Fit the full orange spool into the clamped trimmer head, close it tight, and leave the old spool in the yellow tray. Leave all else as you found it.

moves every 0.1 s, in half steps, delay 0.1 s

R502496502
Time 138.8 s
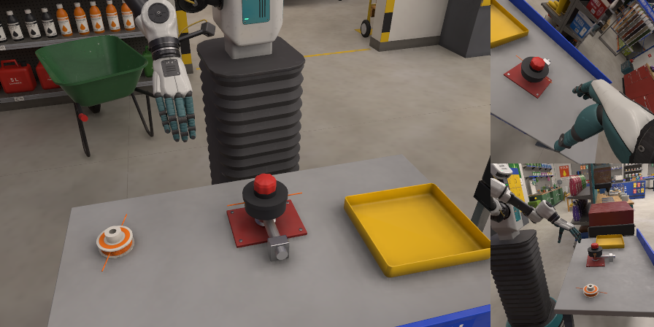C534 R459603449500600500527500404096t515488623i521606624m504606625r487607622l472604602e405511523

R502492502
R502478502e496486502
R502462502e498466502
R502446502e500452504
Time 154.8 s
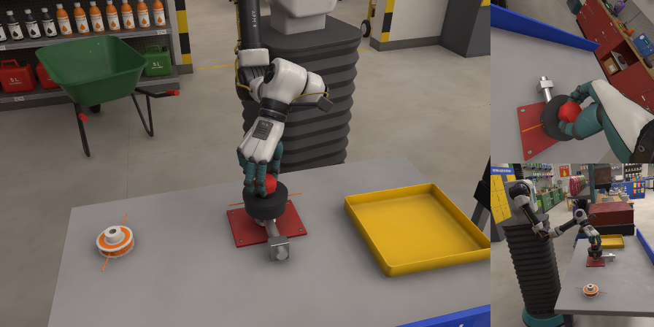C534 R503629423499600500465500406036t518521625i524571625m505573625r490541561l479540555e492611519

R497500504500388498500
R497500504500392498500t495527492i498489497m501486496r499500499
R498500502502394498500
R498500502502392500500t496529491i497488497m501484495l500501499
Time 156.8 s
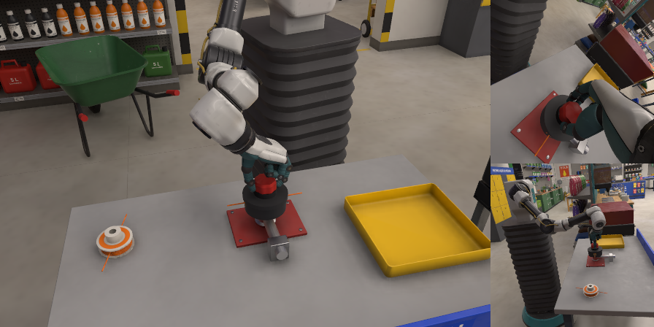C534 R502629424500600500591500542040t517518625i525572625m504574625r490542559l479541553e479588488

R502498500500562502500t498492499i499510500m501507500r500500503l500500503
R500496502500594502500i499507500m502503500r500500504
R497494506500608500500t499498500i499502500l500500503
R499496506498610498500t499502501r500500502
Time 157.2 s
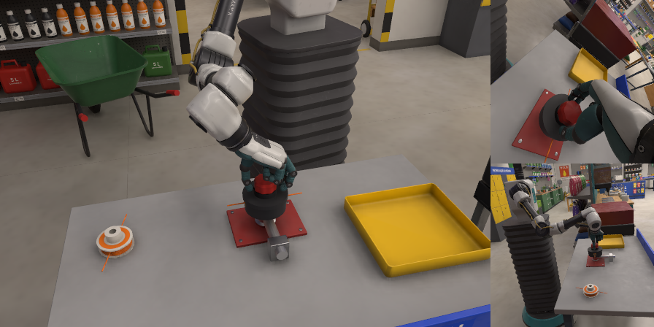C534 R502629423499600500600501496056t516510624i524582625m505581626r490541562l478541556e466594501

R504496503498610500500r500500502l500500502
R504496501498610500500r500500502
R506496501498608500500t500501500
R504498501498610500500r500499501l501499501
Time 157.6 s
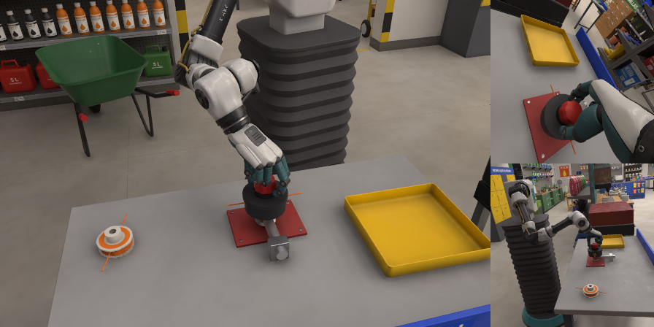C534 R502629424500600500568500427053t515513625i524581625m506581626r490541564l478541558e464602515

R502498500500612500500r500499501
R500498500500610502500
R500496500502612502500l500499501
R502498502502612502500r500500501
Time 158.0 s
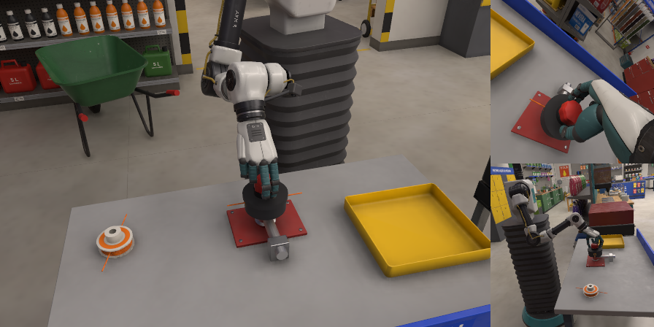C534 R502629424501600500497500400053t515513625i524581625m506581626r490541565l479540559e487611520

R502496500502610502500
R504498501502612502500
R502496500502612502500
R502496502502612502500
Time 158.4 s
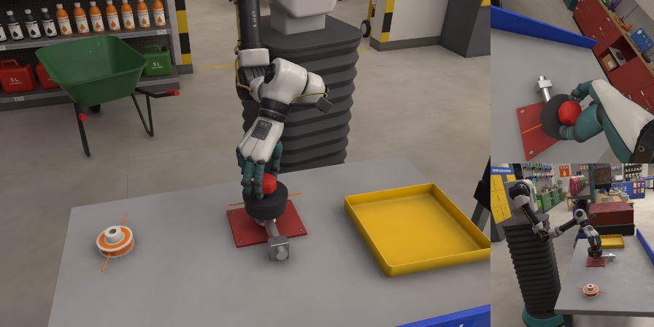C534 R502629424502600500427501432053t515513625i524581625m506581626r490540566l478539560e507608513

R502496502502610502500
R502496502502594502500
R502494502502554502500
hold
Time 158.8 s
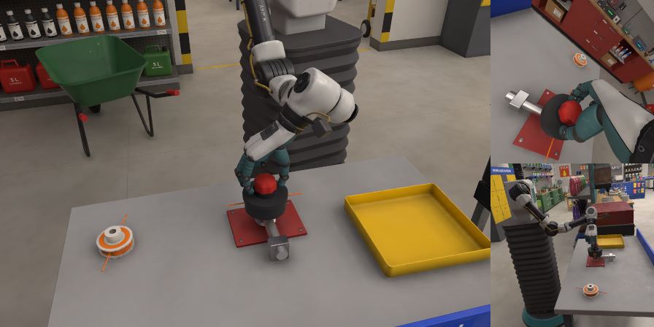C534 R502629423500600500400500495053t515513625i524581625m506581626r490540566l478539560e514600501

hold
hold
Rt500503500i500496500m500496500
R502498502500498500500t500505500i500495500m500495500
